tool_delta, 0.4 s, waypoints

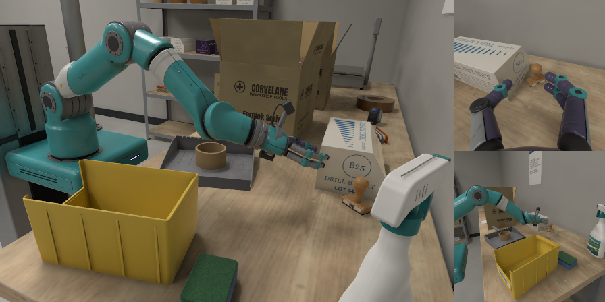R 201 263 617, 95 30 3, 3 0 -100, 48, tips 0 -33 122, 10 29 123, -10 29 123. Camera 384, 1 39 92, 100 -3 0

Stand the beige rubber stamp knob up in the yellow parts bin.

R512516561484500505498t500502500i500501500m500501500
